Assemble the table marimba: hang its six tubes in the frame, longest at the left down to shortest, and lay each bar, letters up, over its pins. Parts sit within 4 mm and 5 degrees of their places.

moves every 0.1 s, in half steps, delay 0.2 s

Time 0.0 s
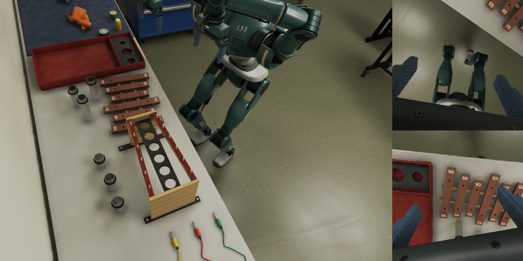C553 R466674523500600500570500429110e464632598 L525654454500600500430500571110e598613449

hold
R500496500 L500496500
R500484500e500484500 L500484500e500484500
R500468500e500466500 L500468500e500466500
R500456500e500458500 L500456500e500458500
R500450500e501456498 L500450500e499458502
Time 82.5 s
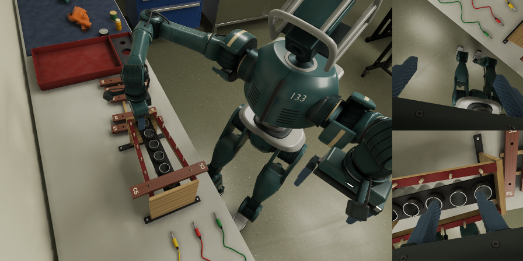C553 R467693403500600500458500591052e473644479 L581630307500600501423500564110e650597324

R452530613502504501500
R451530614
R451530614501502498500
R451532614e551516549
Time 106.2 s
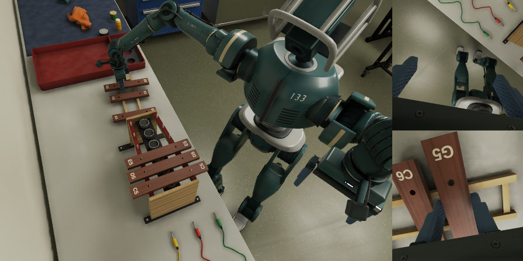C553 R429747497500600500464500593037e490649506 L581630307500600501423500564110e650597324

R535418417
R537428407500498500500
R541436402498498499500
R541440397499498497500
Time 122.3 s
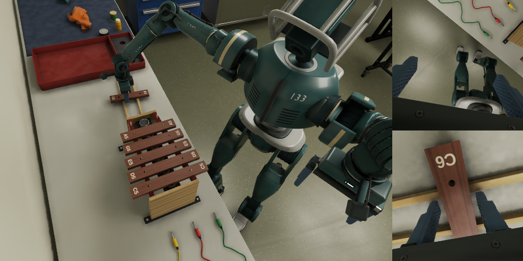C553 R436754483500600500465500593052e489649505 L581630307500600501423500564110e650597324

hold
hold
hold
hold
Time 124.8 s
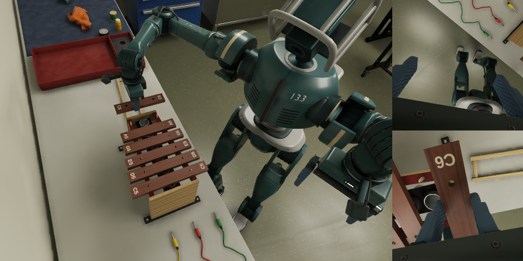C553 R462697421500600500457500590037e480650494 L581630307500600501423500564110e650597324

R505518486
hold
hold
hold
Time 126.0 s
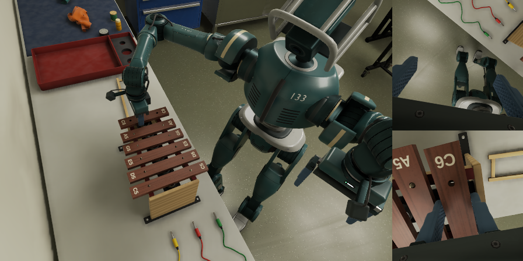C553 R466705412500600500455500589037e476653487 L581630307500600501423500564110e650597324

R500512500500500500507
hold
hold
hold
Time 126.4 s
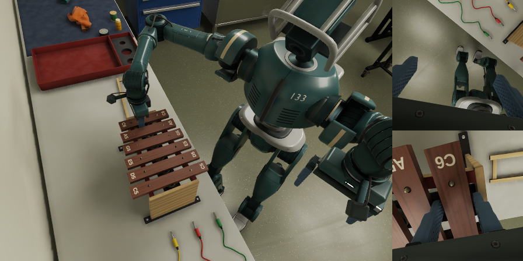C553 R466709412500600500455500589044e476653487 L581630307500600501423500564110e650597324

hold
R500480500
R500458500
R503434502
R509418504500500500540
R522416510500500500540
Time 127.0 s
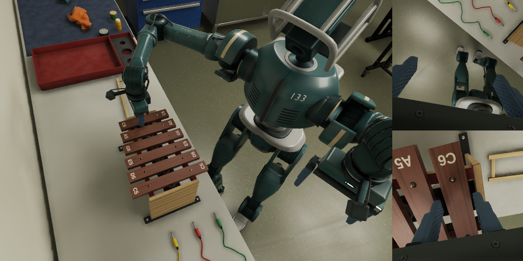C553 R466702412500600500455500589044e476653487 L581630307500600501423500564110e650597324

R536420518500500500540
R551432525500500500540
R557448527500500500540
R549466524501500498536
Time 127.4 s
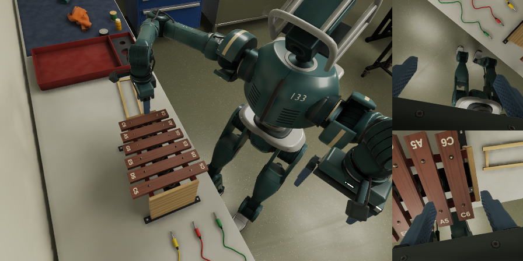C553 R472684415499600499455500589069e476650487 L581630307500600501423500564110e650597324

R535482519
R519494508
hold
R500500500
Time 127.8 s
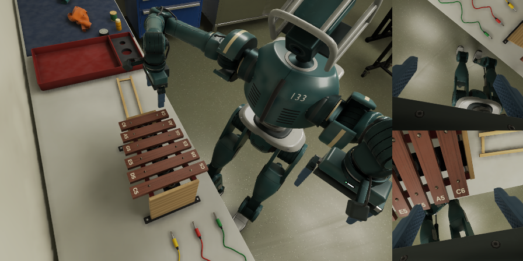C553 R482677420499600500455500589105e478648491 L581630307500600501423500564110e650597324

hold
hold
hold
hold
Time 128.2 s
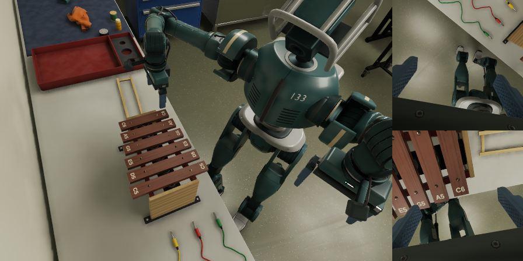C553 R482677420500600500455500589110e478648491 L581630307500600501423500564110e650597324

hold
hold
hold
hold
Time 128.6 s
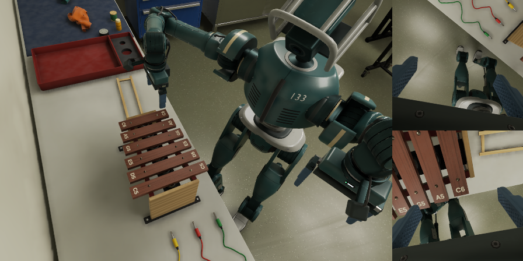C553 R482677420500600500455500589110e478648491 L581630307500600501423500564110e650597324

hold
hold
hold
hold
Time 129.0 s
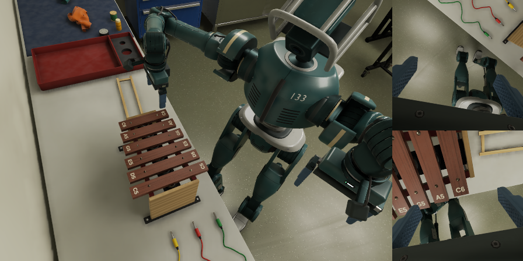C553 R482677420500600500455500589110e478648491 L581630307500600501423500564110e650597324

done
